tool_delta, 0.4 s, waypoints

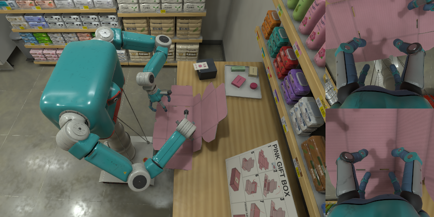R 72 972 479, 3 92 40, 64 29 -72, 70, tips 0 -42 123, 42 0 123, 0 42 123, -42 0 123. L -49 920 616, 32 94 -8, 46 -23 -86, 80, tips 0 47 123, 46 0 123, 0 -46 123, -46 0 123. Base. Camera 1891, -4 84 54, 100 5 0

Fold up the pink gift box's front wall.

R514484547500499500501t500500500i500500500m500500500r500500500 L434490568491521478501t500500500i501500500m500500500r500500500 B500500500
